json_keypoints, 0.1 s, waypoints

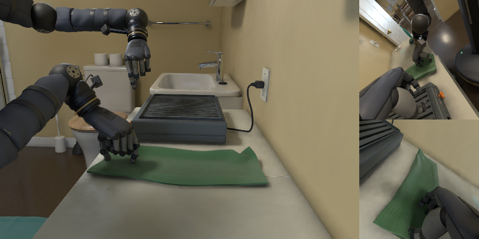R 373 -185 19, 7 2 -100, 58 -82 2, 32, tips 15 14 124, 15 79 125, 6 44 74, -10 40 66, -21 39 60. L 529 -21 163, 3 -8 -100, 64 76 -4, 11, tips 15 -28 124, 15 -66 126, 6 -43 74, -10 -41 66, -21 -39 59. Camera 53 -752 314, 64 71 -29, 74 -67 1
{"right": {"points": [365.4, -188.2, 139.1, 358.4, -163.8, 18.9, 388.5, -206.6, 19.9], "thumb": [14.8, 13.9, 124.1], "index": [14.8, 78.6, 125.5], "middle": [6.4, 43.9, 74.4], "ring": [-9.9, 40.1, 66.3], "little": [-21.1, 38.7, 59.7]}, "left": {"points": [526.0, -12.4, 282.3, 539.4, -9.5, 162.0, 519.1, -33.5, 163.3], "thumb": [14.9, -28.0, 124.2], "index": [15.0, -65.7, 125.6], "middle": [6.4, -43.3, 73.9], "ring": [-9.8, -40.7, 66.2], "little": [-21.4, -39.2, 59.2]}}

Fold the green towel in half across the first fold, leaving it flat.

{"right": {"points": [365.5, -188.2, 134.7, 357.7, -163.5, 14.5, 388.4, -207.1, 15.4], "thumb": [15.4, 13.6, 124.7], "index": [15.0, 78.9, 125.6], "middle": [6.4, 43.3, 73.9], "ring": [-9.9, 40.2, 66.3], "little": [-20.9, 38.6, 59.7]}, "left": {"points": [526.7, -12.6, 281.6, 540.2, -9.2, 161.4, 519.4, -34.0, 162.7], "thumb": [15.2, -27.7, 124.4], "index": [15.0, -65.9, 125.7], "middle": [6.3, -43.2, 74.3], "ring": [-9.9, -40.8, 65.9], "little": [-20.9, -39.5, 58.4]}}
